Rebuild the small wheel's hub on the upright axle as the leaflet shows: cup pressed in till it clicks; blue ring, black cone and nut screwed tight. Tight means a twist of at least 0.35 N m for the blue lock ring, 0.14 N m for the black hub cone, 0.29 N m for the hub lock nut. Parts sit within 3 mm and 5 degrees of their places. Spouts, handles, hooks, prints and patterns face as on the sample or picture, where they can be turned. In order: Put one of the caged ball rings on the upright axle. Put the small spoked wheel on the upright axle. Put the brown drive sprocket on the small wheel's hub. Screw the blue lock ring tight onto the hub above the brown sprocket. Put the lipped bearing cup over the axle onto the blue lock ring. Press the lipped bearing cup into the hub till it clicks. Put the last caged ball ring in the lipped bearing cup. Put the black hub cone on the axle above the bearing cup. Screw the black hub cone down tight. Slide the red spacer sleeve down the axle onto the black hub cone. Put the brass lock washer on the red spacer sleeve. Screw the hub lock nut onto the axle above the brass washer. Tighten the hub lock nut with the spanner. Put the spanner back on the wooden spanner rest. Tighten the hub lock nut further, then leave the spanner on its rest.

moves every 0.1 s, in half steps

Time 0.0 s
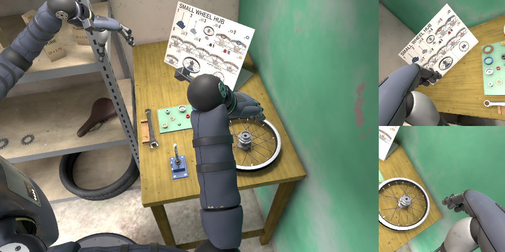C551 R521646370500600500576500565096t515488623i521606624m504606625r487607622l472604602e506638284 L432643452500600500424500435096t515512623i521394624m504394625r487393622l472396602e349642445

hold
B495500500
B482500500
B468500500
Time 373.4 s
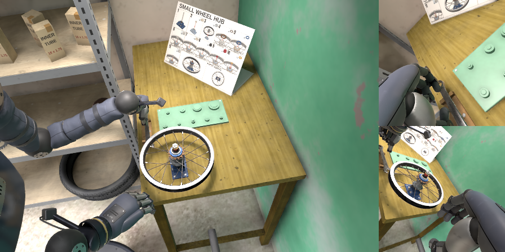C551 R456676325515597521555474579040t515520624i521575625m504574626r488575622l473577609e433671222 L447708434500600501501501400017t517475607i517430608m506456574r490460566l478461560e371678385

Le532522427
L500500500
hold
hold
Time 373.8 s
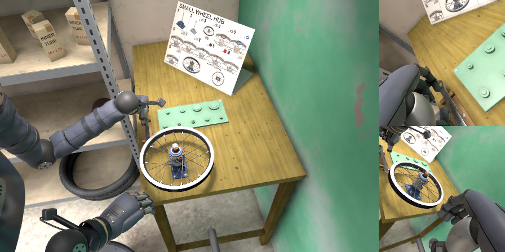C551 R456676325515597521555474579040t515520624i521575625m504574626r488575622l473577609e433671222 L447708434500600501501501400017t517475607i517430608m506456574r490460566l478461560e375681376

hold
hold
L499500496500510500500e482496512
L499500496500522500500e470494521
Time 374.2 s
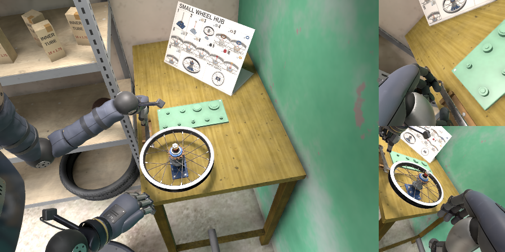C551 R456676324515597521555474579040t515520624i521575625m504574626r488575622l473577609e433671222 L447708433500600501496501400017t517475607i517430608m506456574r490460566l478461560e374680377

L499498496500530500500
L499498496500534500500
L499498496500536500500
L501498494500538498500
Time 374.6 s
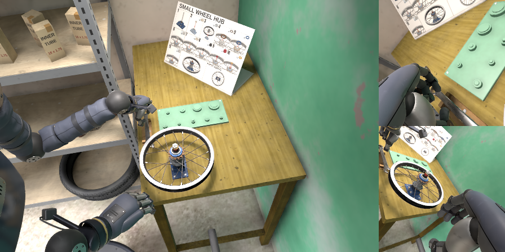C551 R456676325515597521555474579040t515520624i521575625m504574626r488575622l473577609e433671222 L447708432500600501470501405017t517475607i517430608m506456574r490460566l478461560e366678382

L501498494500538498500
L499500494500538500500
L499500496500538500500e461476534
L499498496500536500500
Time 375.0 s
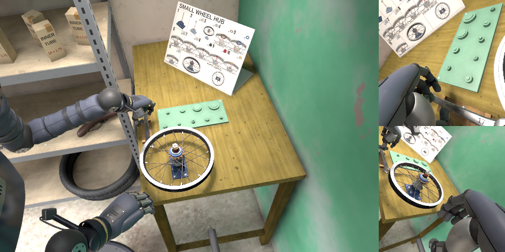C551 R456676325515597521555474579040t515520624i521575625m504574626r488575622l473577609e433671222 L447708431500600501443501418017t517475607i517430608m506456574r490460566l478461560e357674388

L501498496500536500500
L501500494500538500500
L499500494500538500500
L499498496500536498500
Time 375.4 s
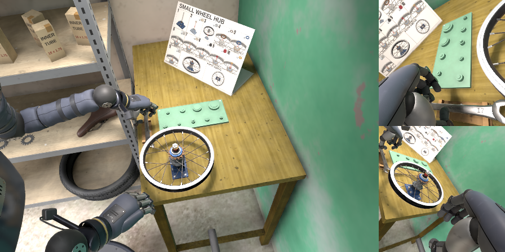C551 R456676325515597521555474579040t515520624i521575625m504574626r488575622l473577609e433671222 L447707430501600501422501437017t517475607i517430608m506456574r490460566l478461560e350668395

L499498496498536499500
L499500496498536500500
L501500494500538500500
L501498494500536500500
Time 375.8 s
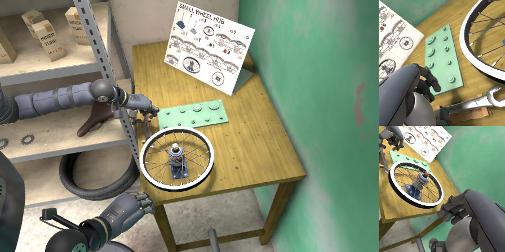C551 R456676325515597521555474579040t515520624i521575625m504574626r488575622l473577609e433671222 L447707429501600501408501462017t517475607i517430608m506456574r490460566l478461560e345660404

L499498496500532500500
L499500496500530500500
L501500496500524498500
L500500498500516498500
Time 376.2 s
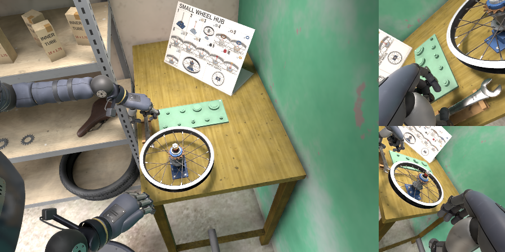C551 R456676325515597521555474579040t515520624i521575625m504574626r488575622l473577609e433671222 L447707428501600501402501481017t517475607i517430608m506456574r490460566l478461560e344653412

L500498500500508500500
L500498500
hold
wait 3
Lt501502504i499496506m500500505
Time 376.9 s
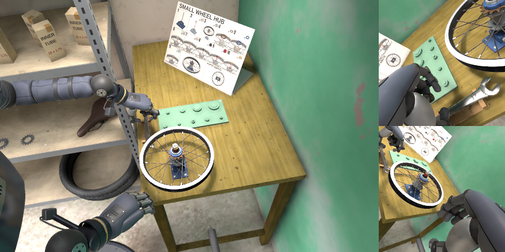C551 R456676325515597521555474579040t515520624i521575625m504574626r488575622l473577609e433671222 L447707428501600501401501483017t517476607i517430608m506456574r490460566l478461560e344651413

Lt501512513i500485515m499497521
Lt502524517i501473516m498475542
Lt500529512i506472509m500452543
Lt500524503i506482501m501444526
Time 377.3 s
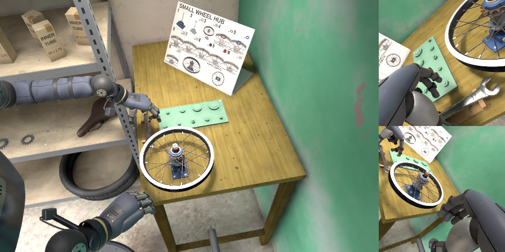C551 R456676325515597521555474579040t515520624i521575625m504574626r488575622l473577609e433671222 L447707428501600501401501483078t518504625i520399625m505422623r490460566l478461560e344651413

Lt497513498i505493499m502467509
Li502498499m501482500
hold
Lt499499500i501501500m500499499
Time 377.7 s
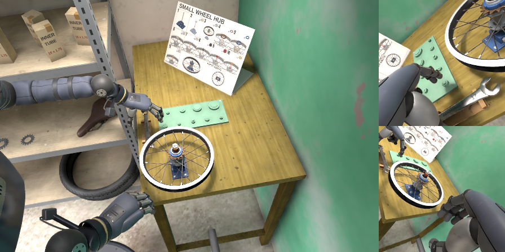C551 R456676325515597521555474579040t515520624i521575625m504574626r488575622l473577609e433671222 L447707428501600501401501483096t516512623i523395624m506395625r490460566l478461560e344651413

L500508498t499485502i501512502m500510500
L500520498t499482501i500516501m500512500
L500526498500498500500t500485501i500513501m500512500
L500526498t500488500i500510500m500512500
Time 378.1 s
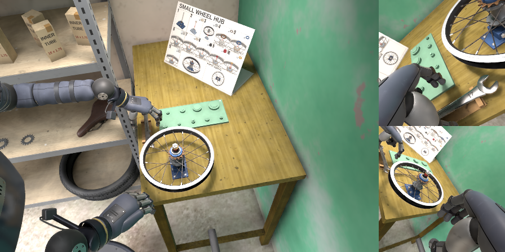C551 R456676325515597521555474579040t515520624i521575625m504574626r488575622l473577609e433671222 L447711428501600500402501482069t515494624i524411626m506409625r490460566l478461560e344653412

L500524498t500486500i500511500m500512500
L500520498t500486500i500510500m500512500
L500516498t500489500i500511500m500512500
L500516500t500497500i500511500m500512500
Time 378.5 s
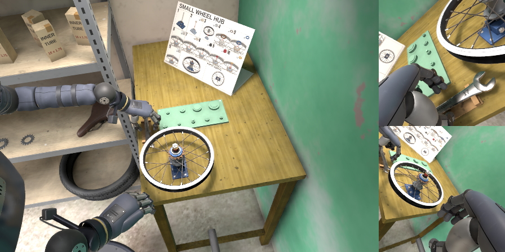C551 R456676325515597521555474579040t515520624i521575625m504574626r488575622l473577609e433671222 L447716427501600501402501482039t515479625i524425626m506425625r490460566l478461560e345655411

L500516500t500496499i500504499m500503499r500500499l501500499
L500514500t500499500i500504500m500503500r500501500l501500500
L500510500t500496499i500504499m500503499r500500499l500500499
Lt501489497i499508498m500508498r500500497l500500498
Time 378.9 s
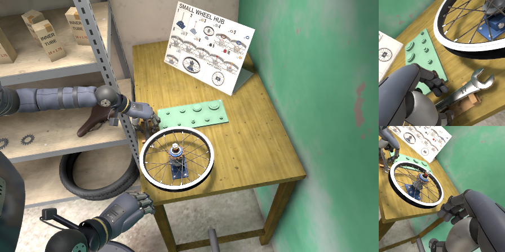C551 R456676325515597521555474579040t515520624i521575625m504574626r488575622l473577609e433671222 L447718427501600500402501482029t515475624i524432625m506431625r490460566l479461559e345656410

Lt500497500i500502500m500501500r500499500l500501500
Lt501491499i500504500m500503500r500500499l500500499
Lt500505501i500496501m500497501r500500502l500500501
Lt500506501m500498501
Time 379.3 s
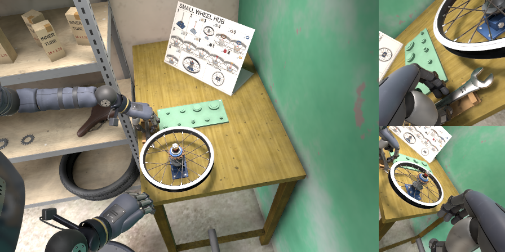C551 R456676325515597521555474579040t515520624i521575625m504574626r488575622l473577609e433671222 L447718427501600501402501482024t516472623i523433625m506432625r490460565l478461559e345656410

L500496500
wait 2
Lt499500500
hold
Lt500499500
Lt500495500i500504500m500505500
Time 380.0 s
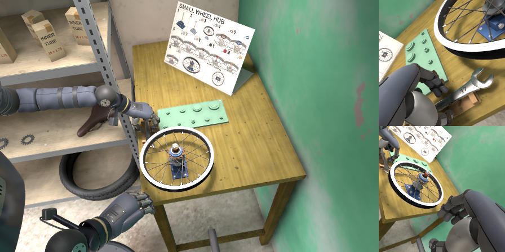C551 R456676325515597521555474579040t515520624i521575625m504574626r488575622l473577609e433671222 L447718427501600501402501482030t515476624i523431625m506431625r490460566l478461559e345655410

hold
Lt500496500i500504500m500505500
Lt500496500i500504500m500505500
Lt500496500i500504500m500505500
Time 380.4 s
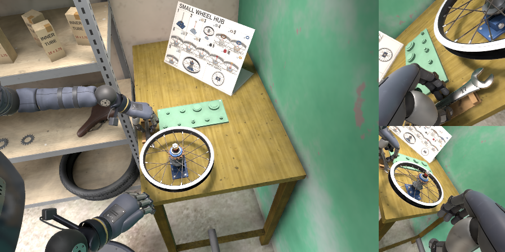C551 R456676325515597521555474579040t515520624i521575625m504574626r488575622l473577609e433671222 L447718427501600501402501482018t515470624i523436625m506438626r490460566l478461559e345655410

Lt500496500i500505500m500505500
Lt500498500i500505500m500506500
Lt500501500i500505500m500500499
Lt500497499i500501500m500502499
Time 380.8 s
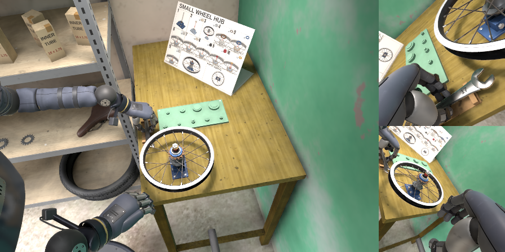C551 R456676325515597521555474579040t515520624i521575625m504574626r488575622l473577609e433671222 L447718427501600501402501482015t515470625i524441626m506440626r490460566l478461559e345655410

Lt501491498i500501499m500503498r500500499l501500499
Lt501487497i499503499m500506498r500500497l501500497
Lt501487496i499504498
Li499505498m499507497r500500497l501500497
Lr500500497
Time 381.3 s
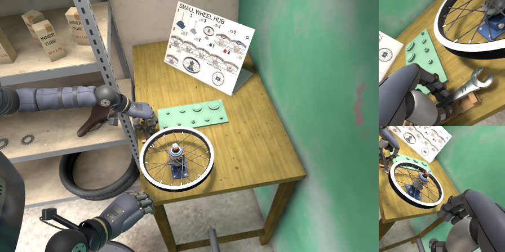C551 R456676325515597521555474579040t515520624i521575625m504574626r488575622l473577609e433671222 L447718427501600501402501482012t515468624i523440625m506441626r490460563l479461556e345655410

Ll501499498
Lr500500497l500500498
hold
L496492501t501488497r500499497l500500498
L491478504
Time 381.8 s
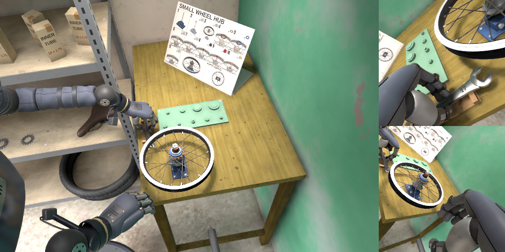C551 R456676325515597521555474579040t515520624i521575625m504574626r488575622l473577609e433671222 L446717428501600500402501482012t515468624i523440625m506441625r490459558l479460553e345655410

L484458512
L474442520r500499498l500499499
L474428520500498500500
L487416507500496500500
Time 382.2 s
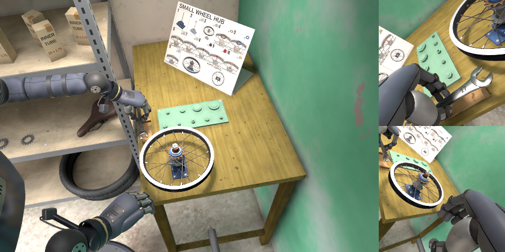C551 R456676325515597521555474579040t515520624i521575625m504574626r488575622l473577609e433671222 L441703431501600501402501481012t515468624i523440625m506441625r490458557l478459552e339648413

L504414489500492500500r499499499l500499499
L519432469500480500500
L529454456500470500500
L532476452501468498500
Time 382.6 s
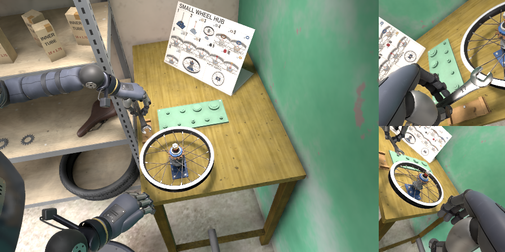C551 R456676325515597521555474579040t515520624i521575625m504574626r488575622l473577609e433671222 L446690424502600501406502465012t515468624i523440625m506441625r490458556l478459551e341650413

L532490452501466498500
L530494450501466498500
L532494452501468498500
L536494453500474500500
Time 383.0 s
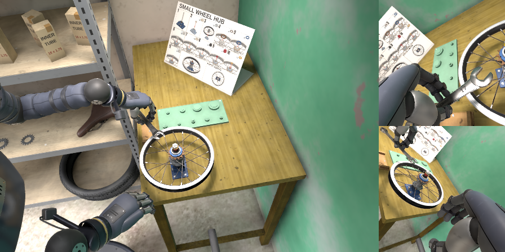C551 R456676325515597521555474579040t515520624i521575625m504574626r488575622l473577609e433671222 L453689414503600503418504443012t515468624i523440625m506441625r490458556l478459551e351662406

L537496457500482500500
L534498468500490500500t500488496r500499500
L524498480
L510498491
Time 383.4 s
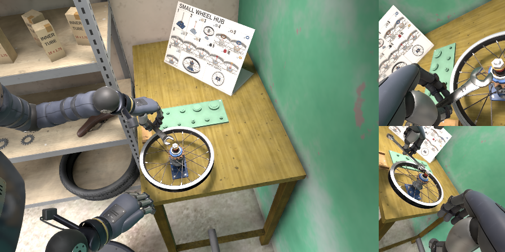C551 R456676325515597521555474579040t515520624i521575625m504574626r488575622l473577609e433671222 L459689407503600503422504438012t515468624i523440625m506441625r490457556l478459551e363668403

L501500498
hold
hold
L507498494502504501500
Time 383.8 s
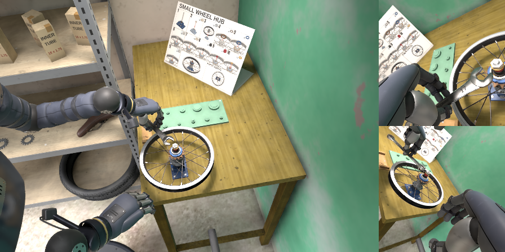C551 R456676325515597521555474579040t515520624i521575625m504574626r488575622l473577609e433671222 L459689407502600503422504438012t515468624i523440625m506441625r490457556l478459551e363668403

L514498491503508503500
L520498487
L519498485
L517498486
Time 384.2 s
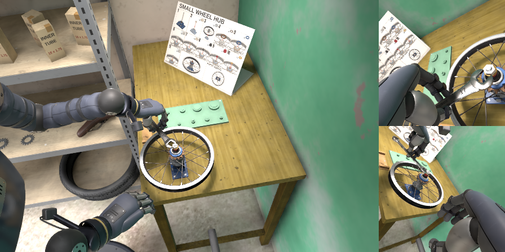C551 R456676325515597521555474579040t515520624i521575625m504574626r488575622l473577609e433671222 L463689405501600504420503440012t513468624i523441625m506441625r490457556l478459551e368669403

L517498484
L515498484
Lt506488497m500507497
hold
